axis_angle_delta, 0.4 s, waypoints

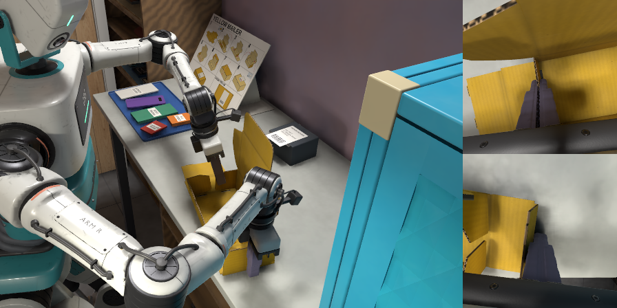R 479 -221 13, -1 5 -100, 13 -99 -6, 0. L 457 85 46, 23 2 -97, 7 -100 -1, 2. Base. Camera 286 -853 780, 17 81 -56, 98 -19 2

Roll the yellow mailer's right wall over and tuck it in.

right position: 0.1 0.5 2.0; rotation: 0.98 0.19 0.07 6.0
left position: -0.1 -0.1 -0.6; rotation: 0.29 0.84 -0.46 1.7; gripper: 0.0
base: 0.0 0.0 0.0
